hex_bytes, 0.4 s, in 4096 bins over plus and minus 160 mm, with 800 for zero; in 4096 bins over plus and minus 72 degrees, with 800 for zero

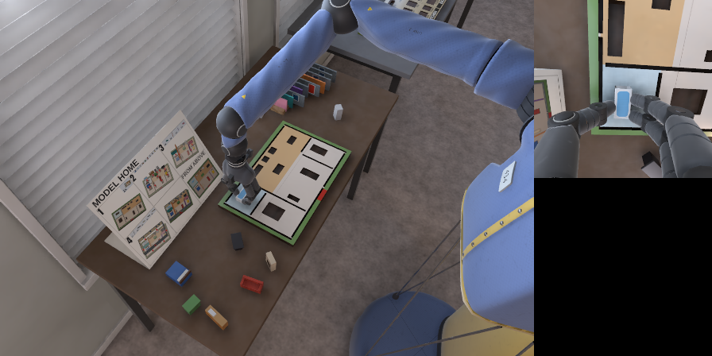R -78 1242 791, 4 100 -3, 86 -5 -52, 21, tips 0 -23 175, 15 20 177, -15 20 178. Base. Camera 1285, 1 82 57, 100 -1 0

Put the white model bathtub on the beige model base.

8057F47FB800800800F5C80077184E8008678378008678368008007FF
